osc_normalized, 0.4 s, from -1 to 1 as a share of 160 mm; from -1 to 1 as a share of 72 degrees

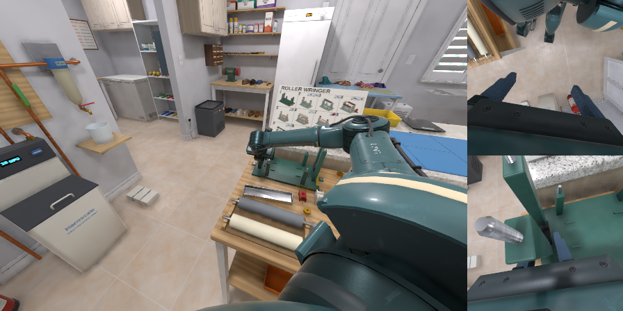R 504 -555 71, 32 -56 -76, -87 -50 0, 33. L 260 124 419, 0 0 -100, 0 100 0, 110. Base. Head -39 34. Camera 98 -55 509, 64 -51 -57, -62 -78 0

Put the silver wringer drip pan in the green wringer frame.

[-0.130, 0.225, 0.276, 0.004, 0.005, 0.008, 0.39, 0.000, 0.000, 0.000, 0.000, 0.000, 0.000, -1.00, 0.000, 0.000, 0.000, 0.000, 0.000]
